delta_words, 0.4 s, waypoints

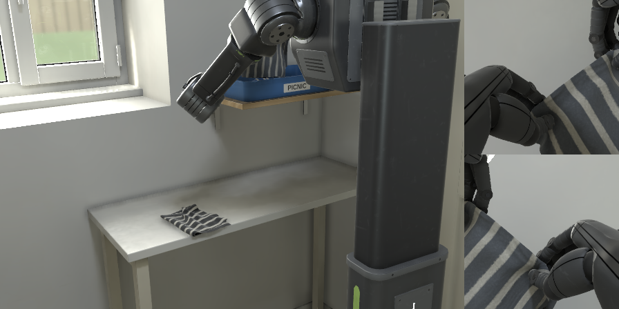R 158 109 1660, -60 70 39, -52 -71 47, 0, tips 15 38 102, 18 50 105, 3 51 106, -11 47 101, -23 45 92. L 63 109 1601, -10 70 71, 16 71 -68, 0, tips 15 -39 101, 18 -51 105, 4 -50 105, -11 -45 102, -23 -47 92. Base. Camera 1420, -1 29 96, 100 3 0

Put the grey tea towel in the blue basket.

R left 47 down 90 away 84 tipnear 14 tipright 16 close 1t500512495i499487495m500493497r500500500l500500500 L left 45 down 93 away 84 tipnear 20 tipright 5t500486494i499513496m500506498r500501500l500502500
